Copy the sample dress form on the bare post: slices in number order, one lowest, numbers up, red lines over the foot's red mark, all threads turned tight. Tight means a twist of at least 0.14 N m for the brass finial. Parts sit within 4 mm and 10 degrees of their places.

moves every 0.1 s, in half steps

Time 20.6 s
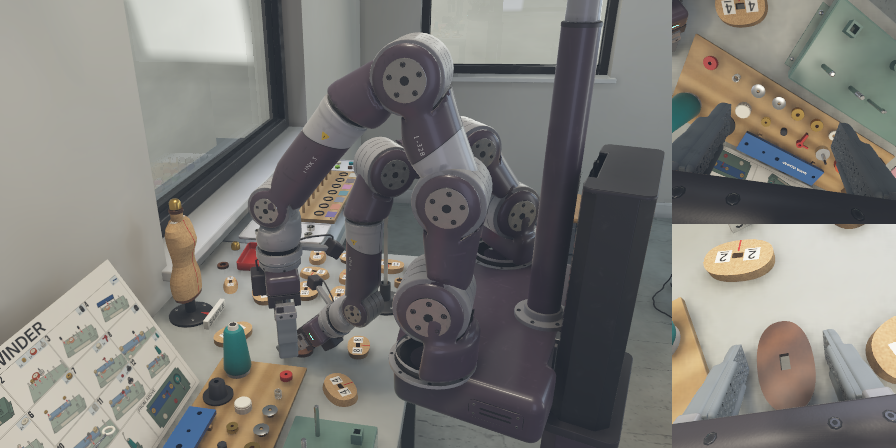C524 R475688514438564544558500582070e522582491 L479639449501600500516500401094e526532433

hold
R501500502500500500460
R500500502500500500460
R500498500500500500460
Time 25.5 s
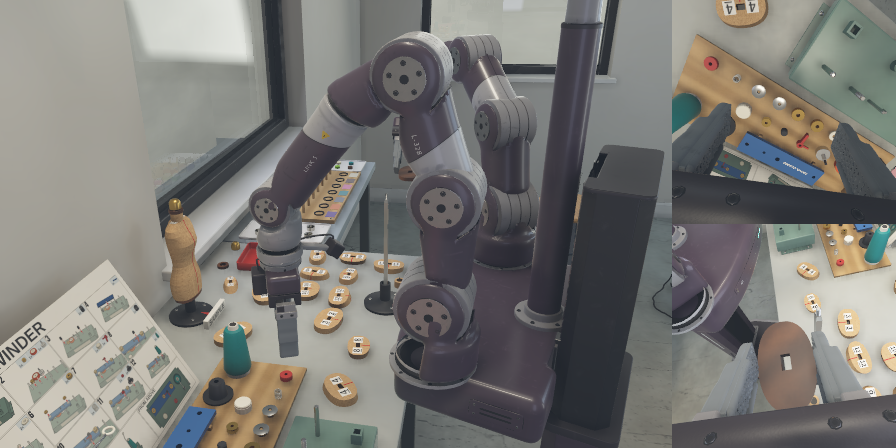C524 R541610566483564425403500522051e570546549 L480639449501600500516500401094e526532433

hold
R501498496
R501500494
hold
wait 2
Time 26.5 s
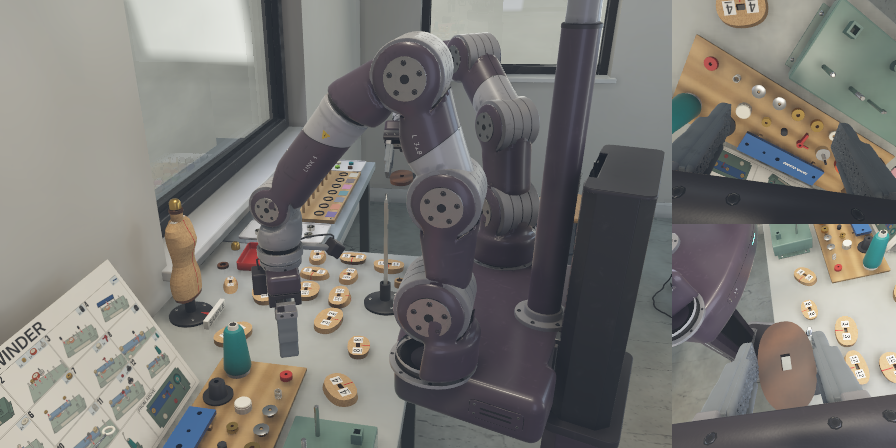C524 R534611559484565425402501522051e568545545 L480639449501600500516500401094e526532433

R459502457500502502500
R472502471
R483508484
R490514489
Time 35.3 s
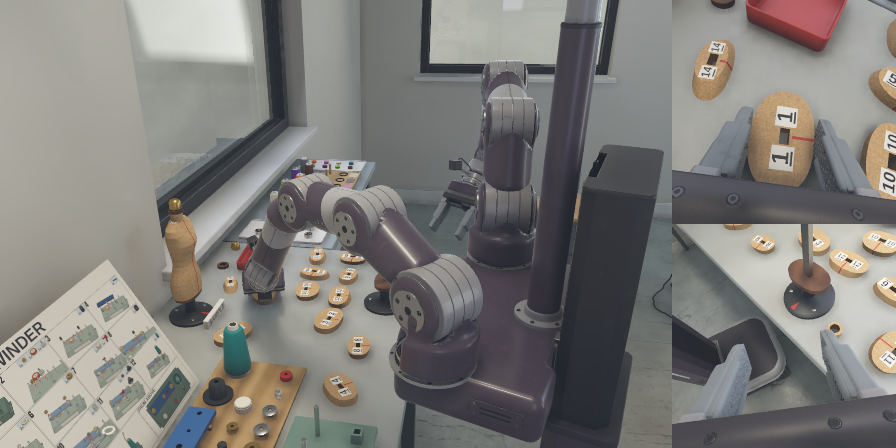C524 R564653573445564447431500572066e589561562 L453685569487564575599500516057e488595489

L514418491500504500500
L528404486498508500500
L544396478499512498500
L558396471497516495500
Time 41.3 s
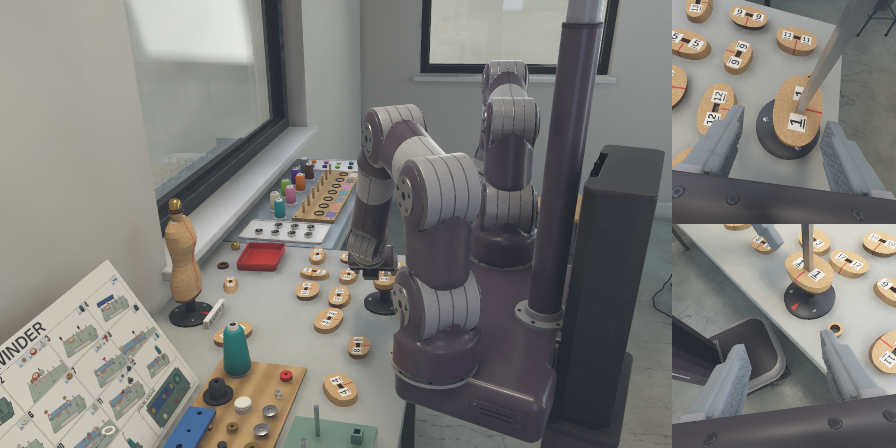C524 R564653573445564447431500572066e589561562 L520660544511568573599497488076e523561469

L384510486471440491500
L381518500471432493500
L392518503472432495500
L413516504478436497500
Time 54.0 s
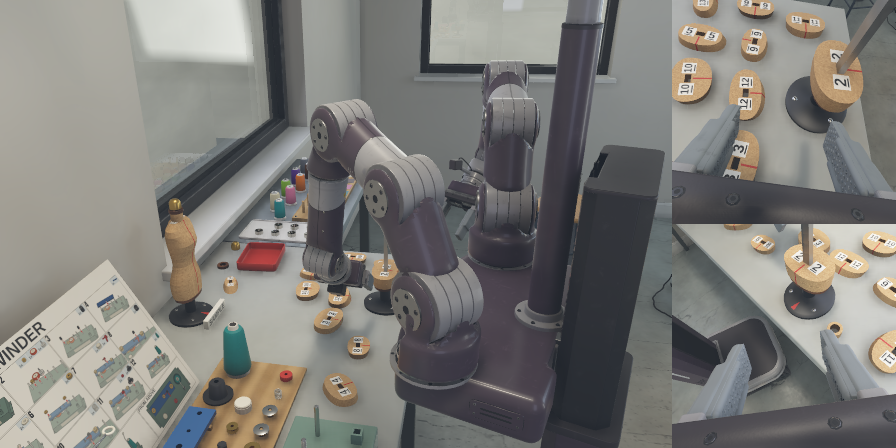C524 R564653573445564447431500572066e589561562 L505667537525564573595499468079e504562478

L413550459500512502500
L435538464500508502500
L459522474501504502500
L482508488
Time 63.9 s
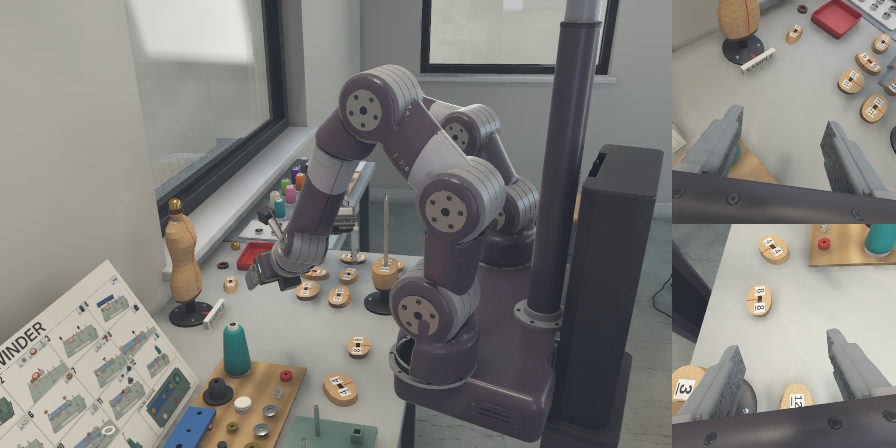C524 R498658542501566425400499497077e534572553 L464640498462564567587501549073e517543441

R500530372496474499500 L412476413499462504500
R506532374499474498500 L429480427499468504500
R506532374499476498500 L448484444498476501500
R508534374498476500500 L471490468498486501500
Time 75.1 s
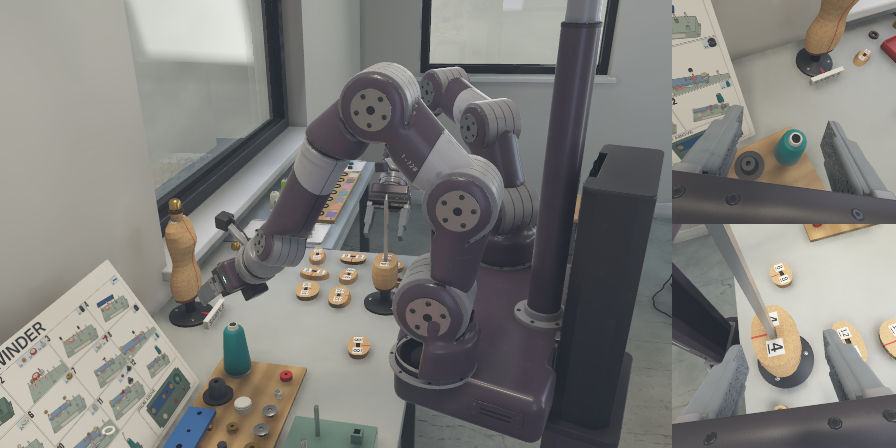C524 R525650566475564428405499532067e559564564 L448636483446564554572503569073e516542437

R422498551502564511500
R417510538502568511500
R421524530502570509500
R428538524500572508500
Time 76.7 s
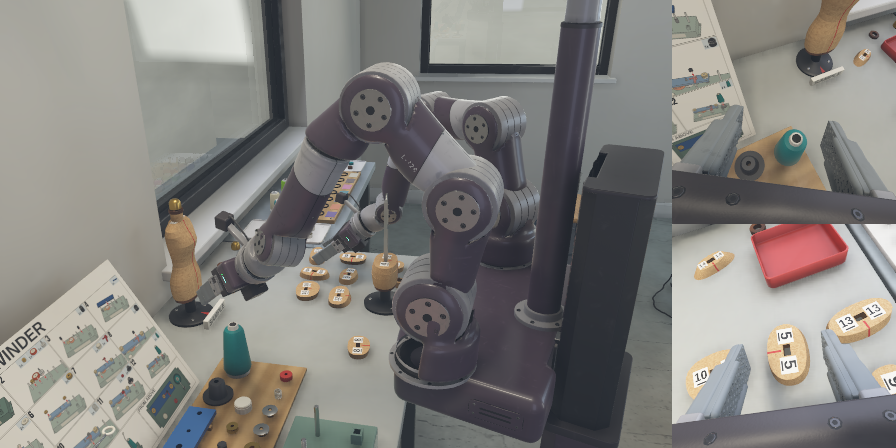C524 R489675591428564525533500595067e550575553 L448636482446564554572503569073e516542437

hold
R492516500502500500500
R483532502
R478540505
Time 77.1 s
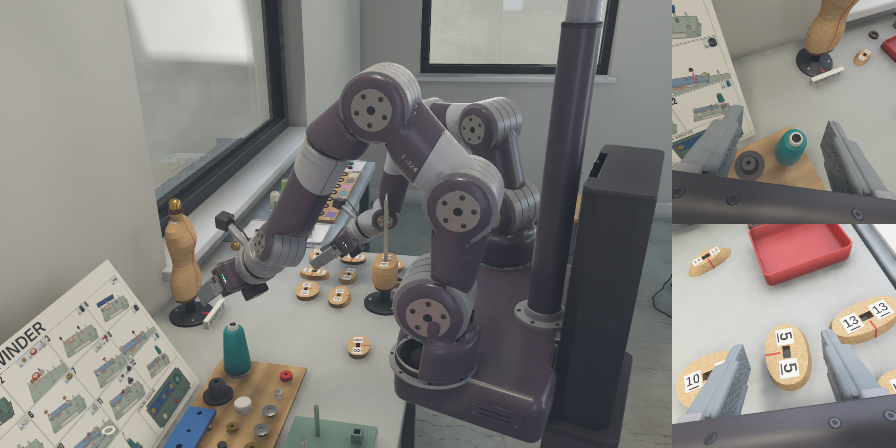C524 R486679591427564525532500595067e548578553 L448636482446564554572503569073e516542437

R478542505
R483534504
R489522502
R494514501
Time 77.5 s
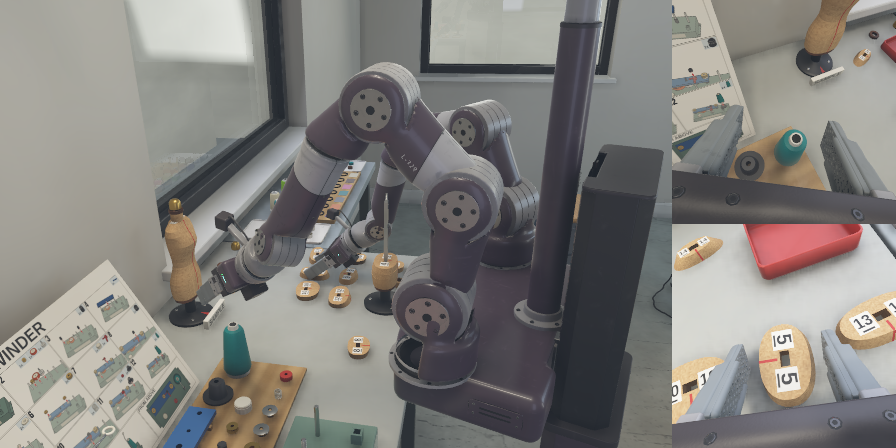C524 R483686592427564525532500595067e544585556 L448636482446564554572503569073e516542437

R496510499
R498504500
hold
R500498500
R500498500500500500460
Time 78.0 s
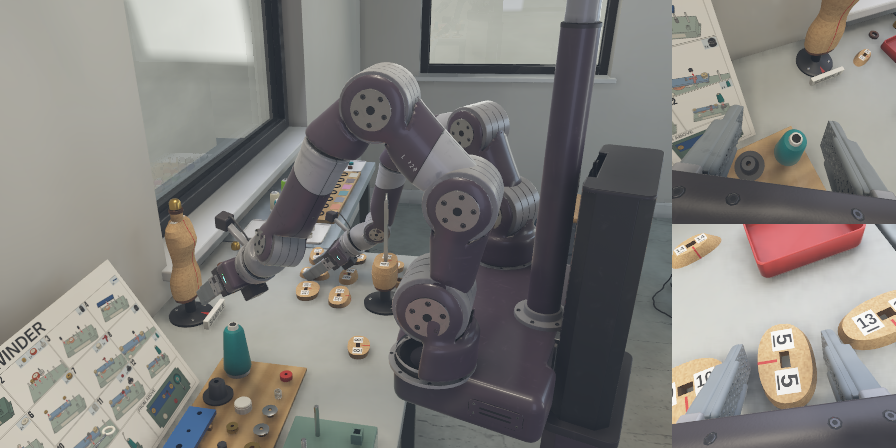C524 R482688592427564525533500595067e543587556 L448636482446564554572503569073e516542437

R500498498500500500460
R502498499500500500460
R502498499500500500490
R500496500500500500490
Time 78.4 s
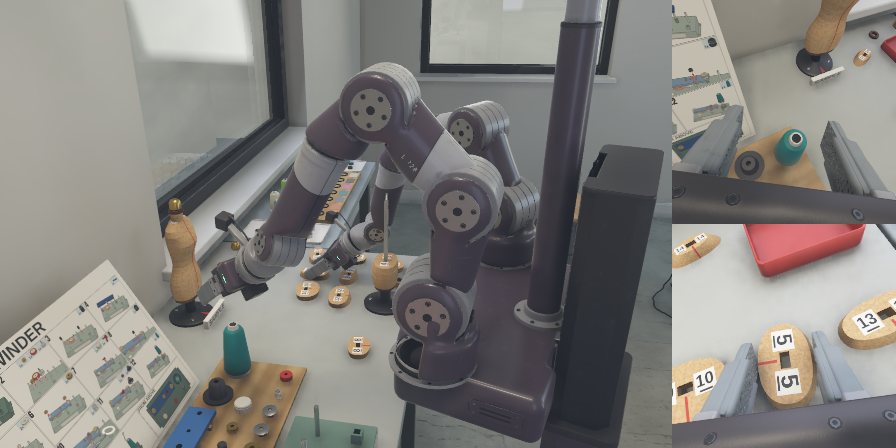C524 R482688592428564525532500595052e543587556 L448636482446564554572503569073e516542437

R500496500500500500490
hold
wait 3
R502468499
R503436497502496500500
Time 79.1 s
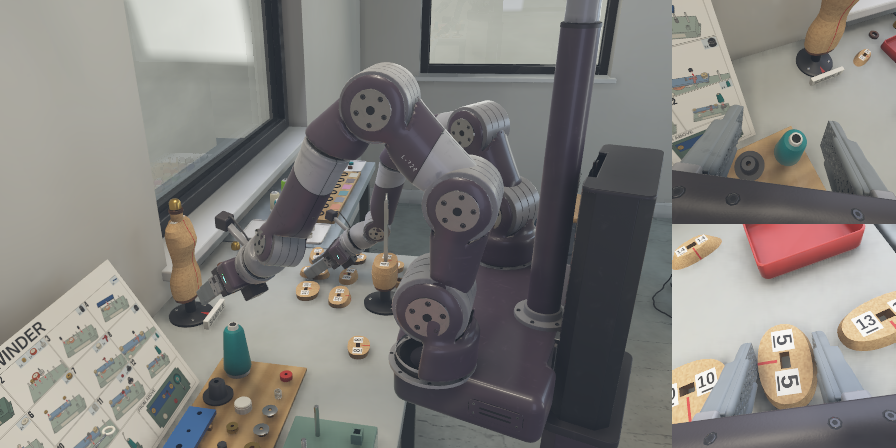C524 R482685593428564525533500595052e544585555 L448636483446564554572503569073e516542437

R509412488503478503500
R516402475503458505500
R526402467502440507500
R536406461502428507500
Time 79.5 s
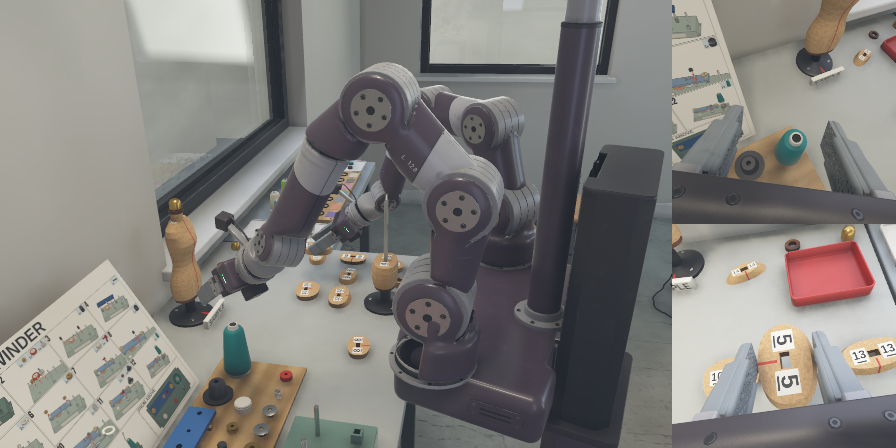C524 R485665588421561507507497600052e551570555 L448636482446564555573503569073e516542437

R544406461501422504500
R551404461501422502500
R556402462500422500500
R558398463501422496500
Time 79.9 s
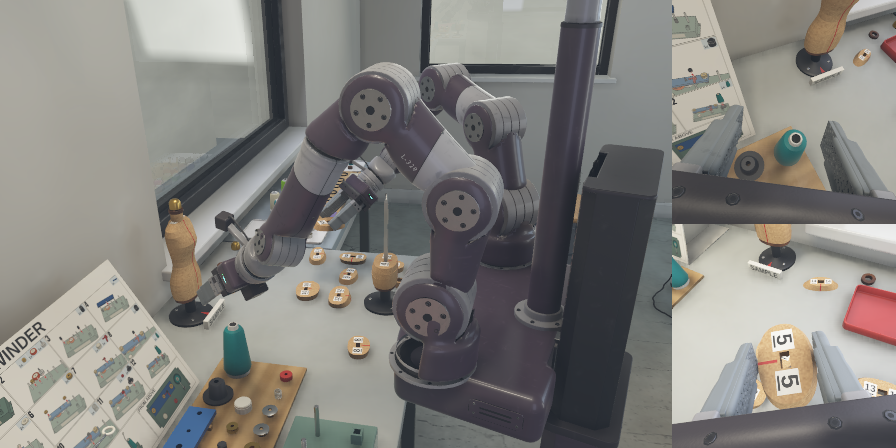C524 R494645581427559466453494588052e558560558 L448636483446564554573503569073e516542437

R564394466499422494500
R565394468500422492500
R564398472500426490500
R559404475500432492500
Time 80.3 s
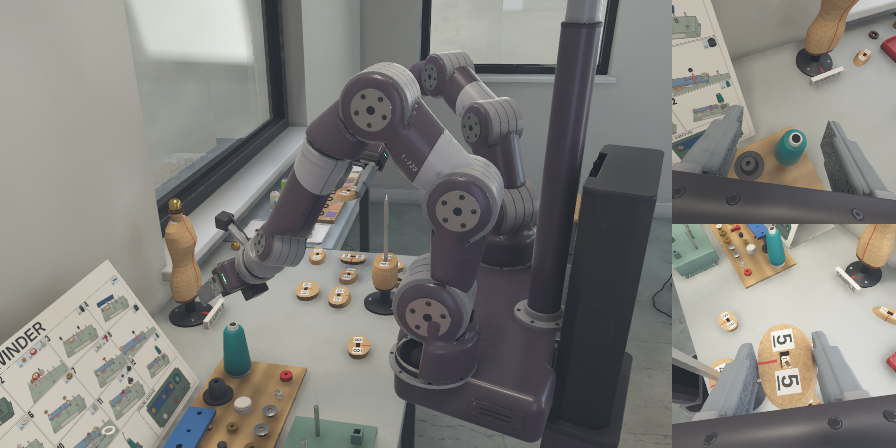C524 R507623574458563434414496551052e559555558 L448636483446564554572503569073e516542437

R550420479499446494500
R536440486499460494500
R521466491499476496500
hold
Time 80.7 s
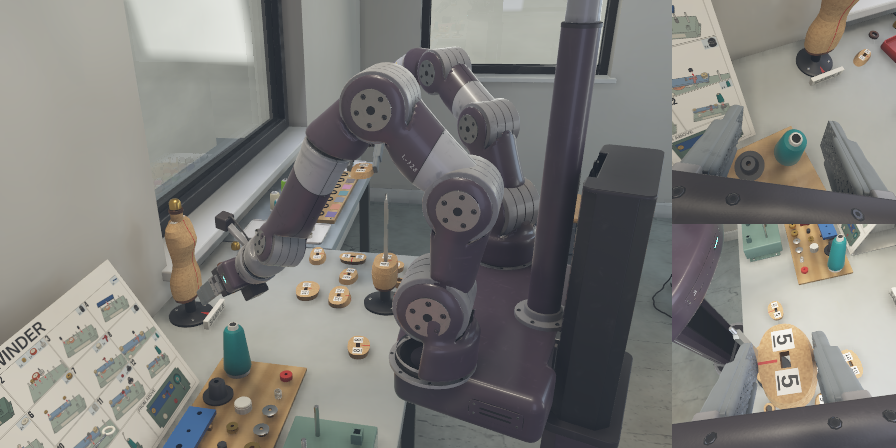C524 R514610571482564426403500523051e557553557 L448636482446564554572503569073e516542437

hold
R502498499
R505498495
R516500477
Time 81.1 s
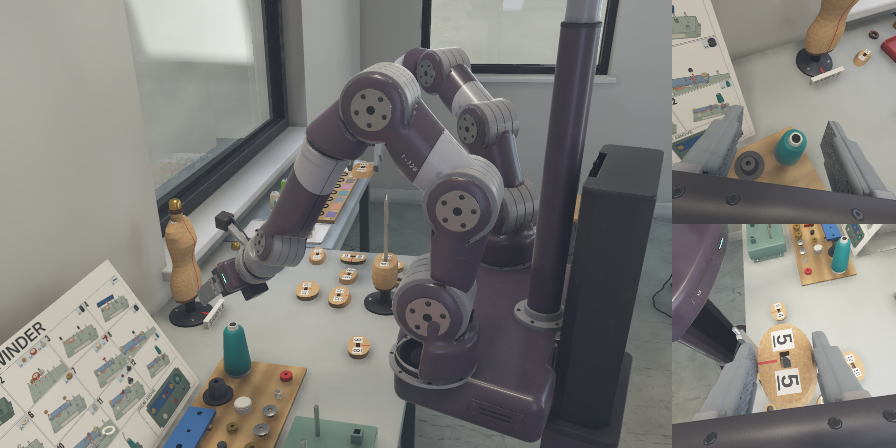C524 R515610571483564425403500522051e557553557 L448636483446564554572503569073e516542437

R529502456
R541504440
R545504435
R538502443
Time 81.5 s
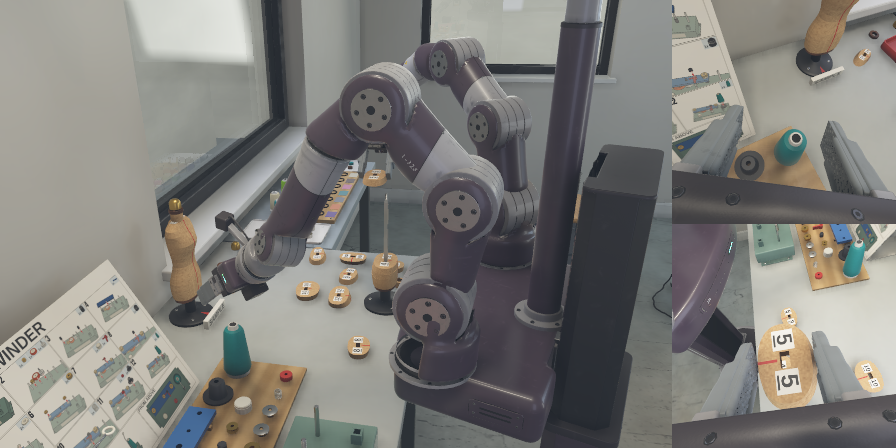C524 R522611560482564425403499523051e562546548 L448636482446564554572503569073e516542437

R529502458
R521508472
R515512481
R509518490
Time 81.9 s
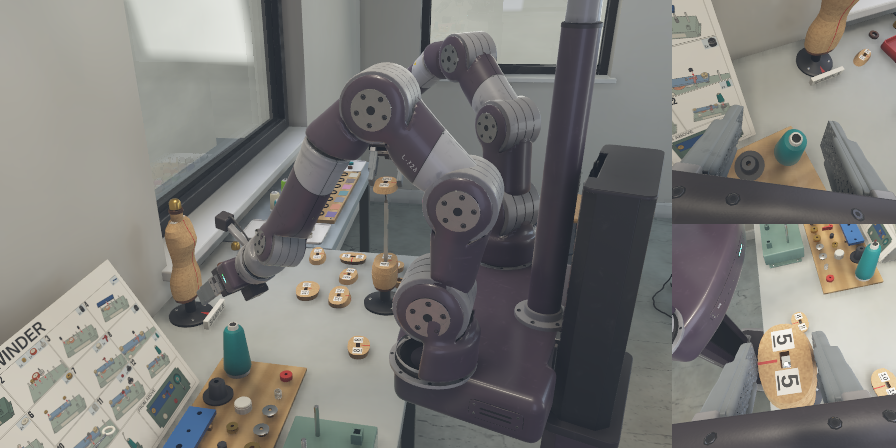C524 R526613553482564425403500523051e565544543 L448636482446564554572503569073e516542437

R503524497
R500526498
R500526498502500500500
R502530499
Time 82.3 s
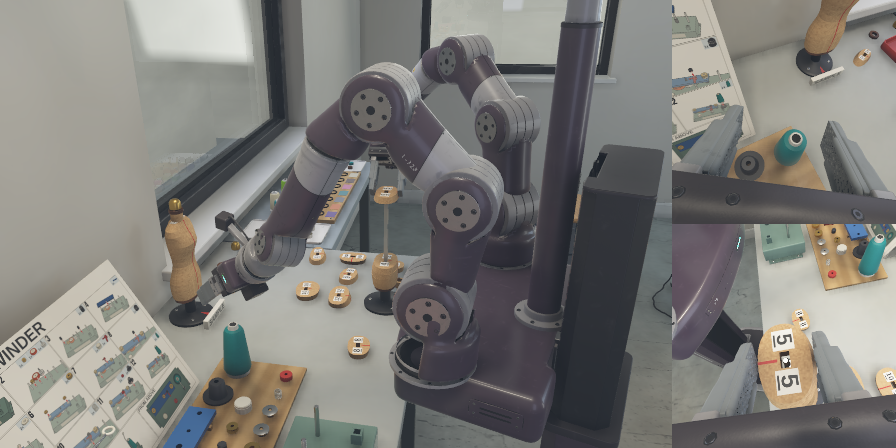C524 R527619552483564425403500522051e565546544 L448636482446564554572503569073e516542437

R502538499
R500554498
R500572500
R502586500
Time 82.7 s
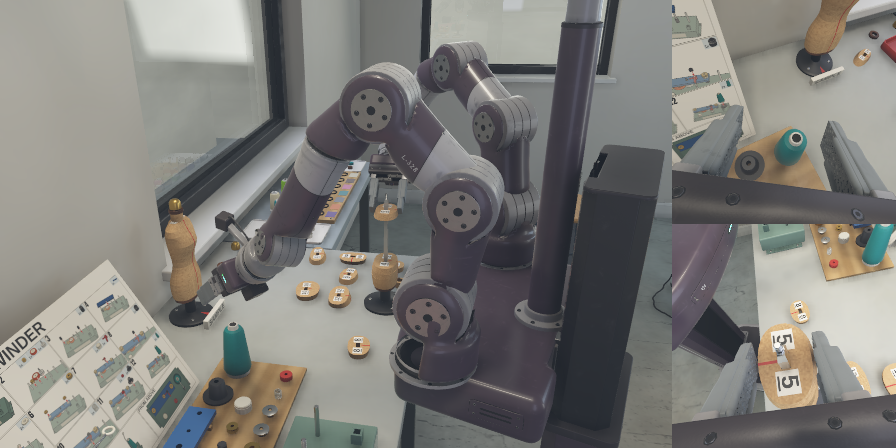C524 R527631552483564425403500522051e562550549 L448636482446564554572503569073e516542437

R502594500
R500592500
R500580500
R500560498
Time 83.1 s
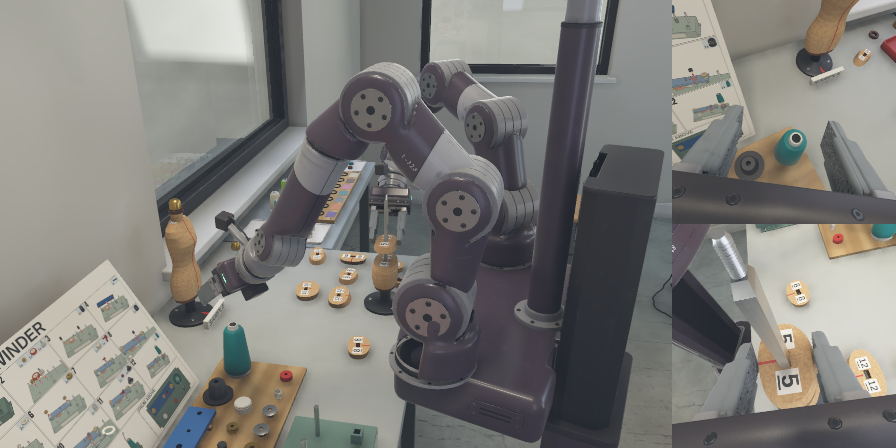C524 R527650552483564425403500522051e558560557 L448636482446564554572503569073e516542437

R500542498
R502526500
R502516500
R500508500
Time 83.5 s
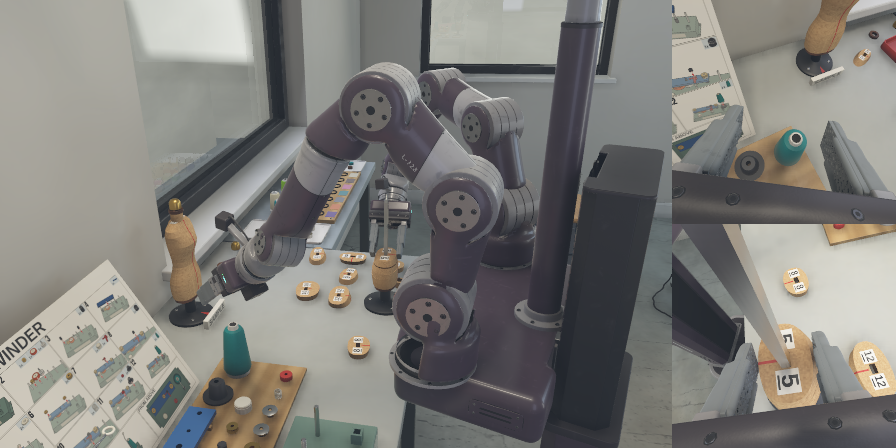C524 R527657552483564425403500523051e556564560 L448636482446564554572503569073e516542437

hold
hold
hold
R500498498500500500515
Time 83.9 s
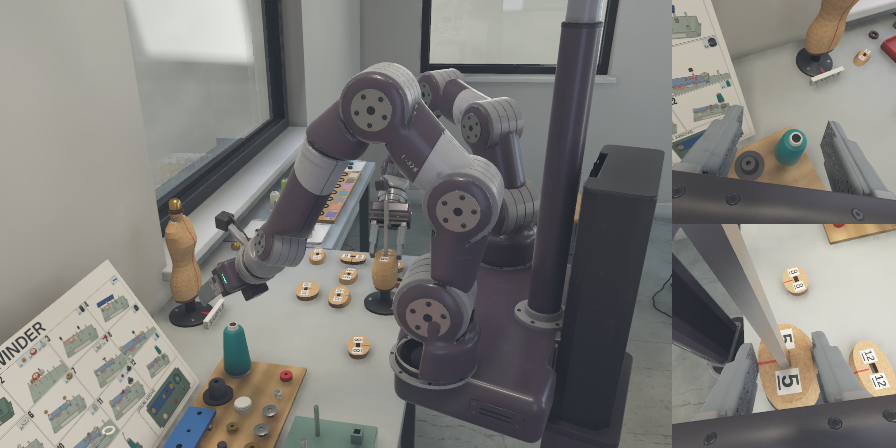C524 R527658552483564425403500523051e556564560 L448636482446564554572503569073e516542437

hold
hold
R502498499
R503496503
R506482520
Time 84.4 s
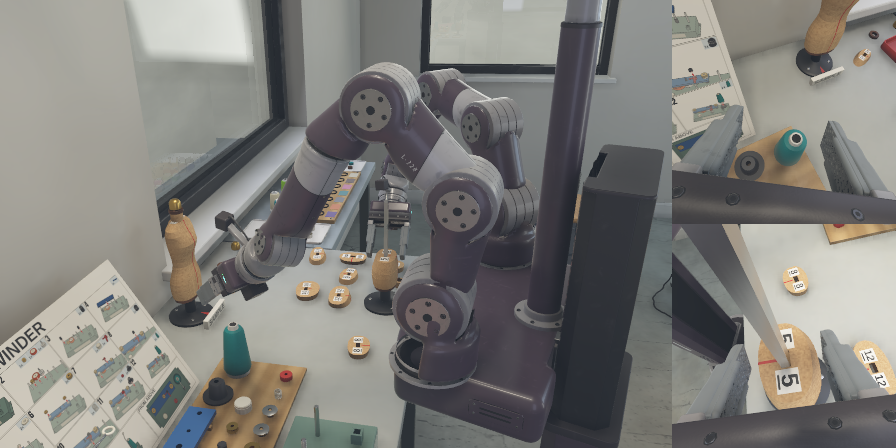C524 R527657553483564425403500523066e556564560 L448636482446564554572503569073e516542437

R509464539
R504450561503510497500
R490450574504522493500
R465470570507540487500
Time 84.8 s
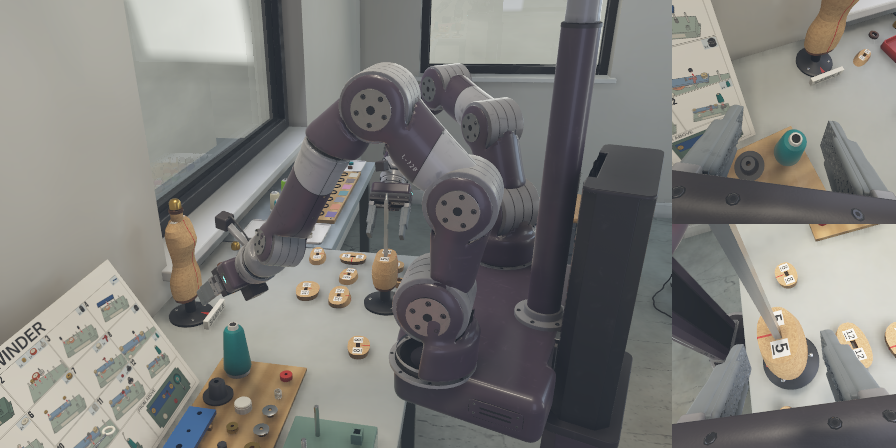C524 R527648565479566428405502530066e559562562 L448636482446564554572503569073e516542437

R441496556510556484500
R429514547511566482500
R428522542511568482500
R433530539511570482500
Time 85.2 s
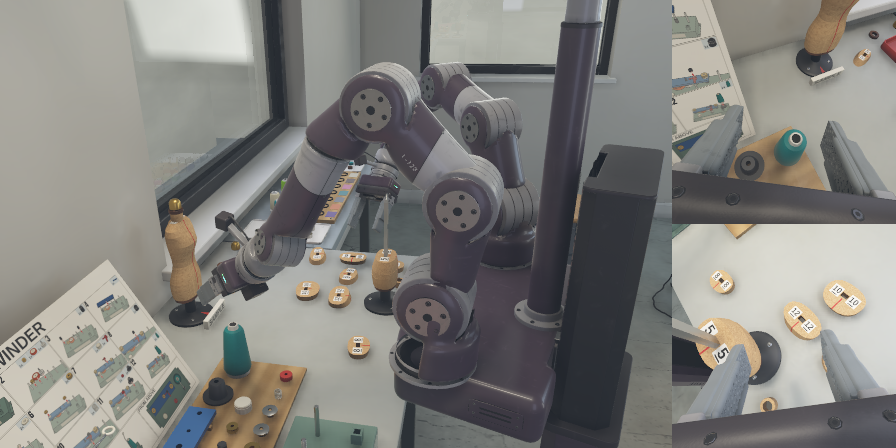C524 R513651576460574446427511568066e558561561 L448636482446564554572503569073e516542437

R437538538510570484500
R443546533512570484500
R450550529512570482500
R457550525512570482500
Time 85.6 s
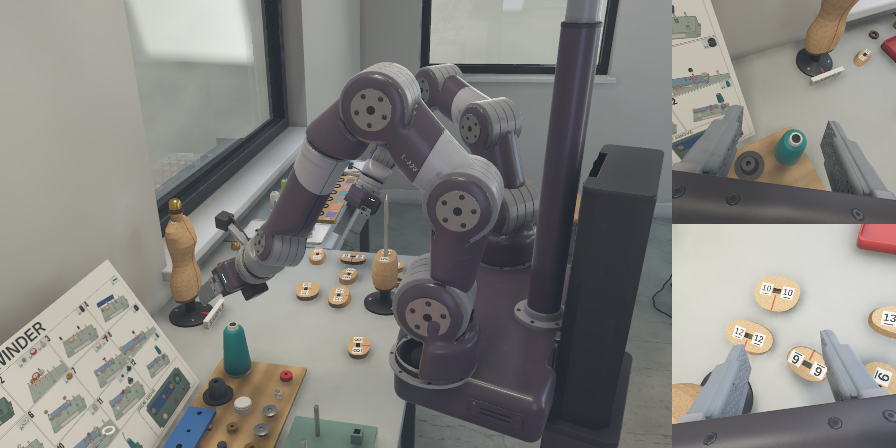C524 R501661584451583474471513595066e554562558 L448636483446564554572503569073e516542437

R462548522512570484500
R467544519514570485500
R471540518515570487500
R476532515515570489500
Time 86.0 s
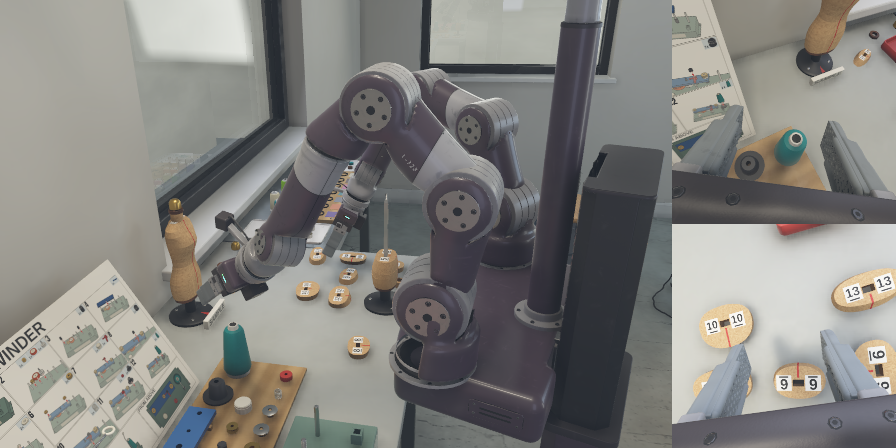C524 R493671589456590505522505597066e546563554 L448636482446564554572503569073e516542437

R481524512516570494500
R486516507517570496500
R491510504519570498500
R498504500520568503500
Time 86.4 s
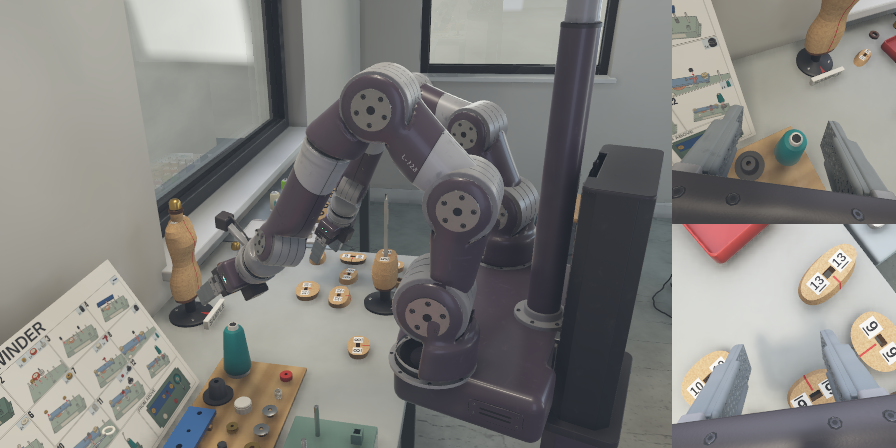C524 R490675591471589535567493574066e536565548 L448636482446564554572503569073e516542437

R505500495521566505500
R515496489523566508500
R524496485524568510500
R531494483526566512500
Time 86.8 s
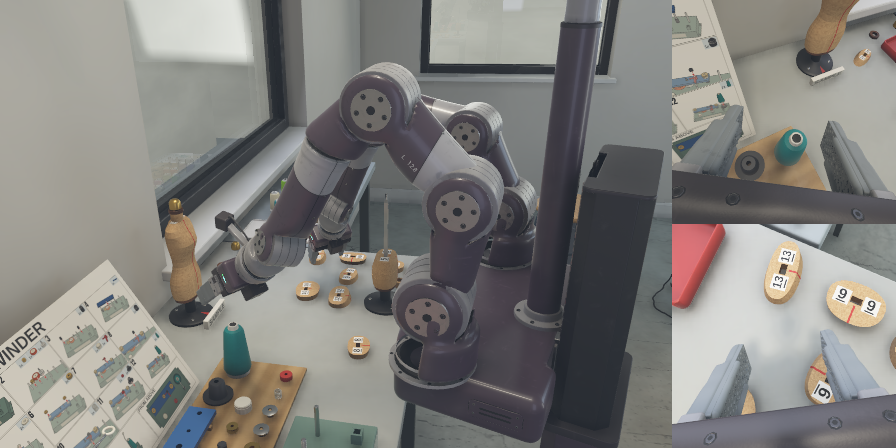C524 R493675590490581558594489531066e530568539 L448636482446564554572503569073e516542437

R540496479526564512500
R545498476524562512500
R547500474522556510500
R542500477519544509500
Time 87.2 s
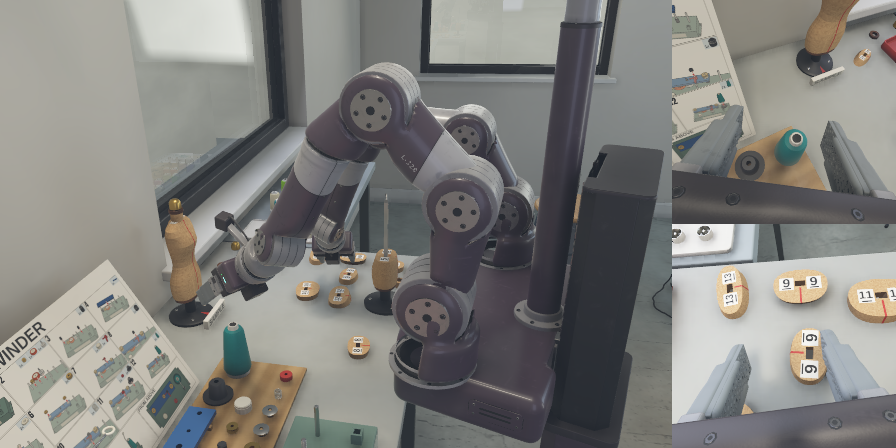C524 R501675585513569571599496486066e524573532 L448636482446564554572503569073e516542437

R533500483515534506500
R519498490508520502500
hold
hold
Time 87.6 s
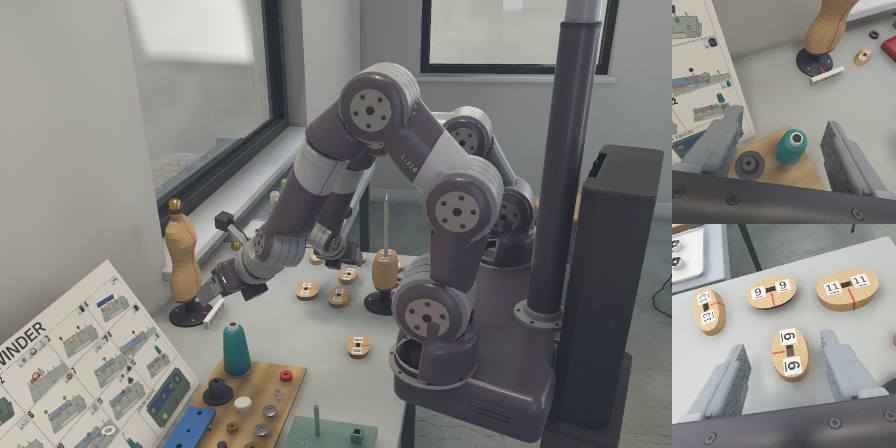C524 R505675582523565573596500471066e523576530 L447636482446564554572503569073e516542437

hold
R508524510
R511548521
R510554525
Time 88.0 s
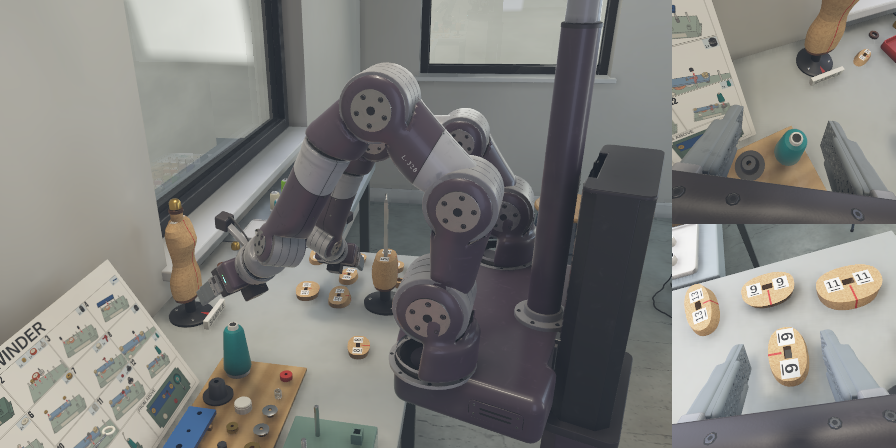C524 R506680585523564573596499470066e521580532 L448636482446564555572503569073e516542437

R509544523
R507530514
R506516510
R503508503
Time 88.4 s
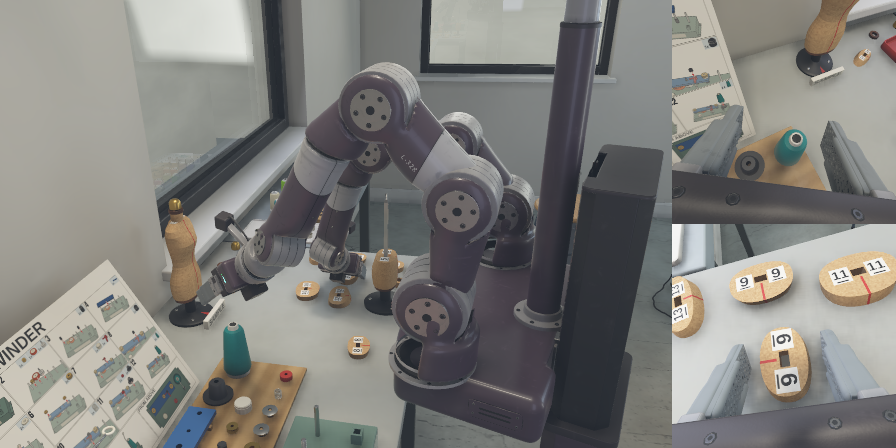C524 R508687588523564573595499470066e520586535 L448636482446564554572503569073e516542437

hold
hold
R502498500502500500460
R502498500502500500460
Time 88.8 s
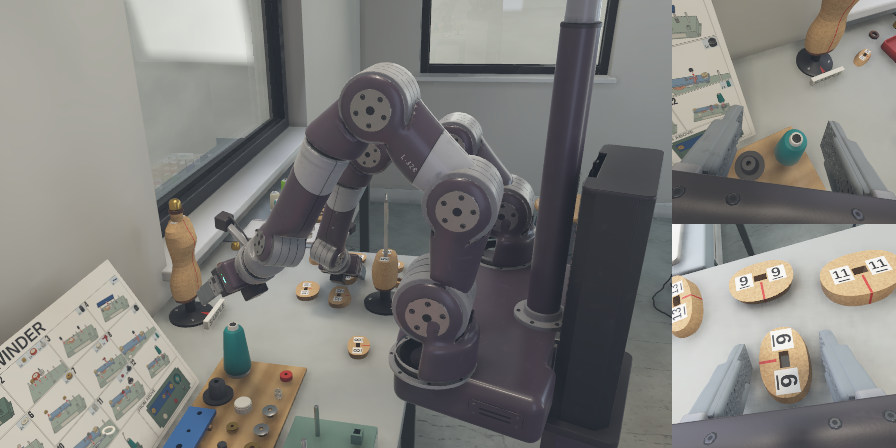C524 R508688588523564573596500470049e520587535 L448636482446564554572503569073e516542437

R502498500500500500460
R502498499500500500490
R502498499500500500490
R500498498500500500490
hold
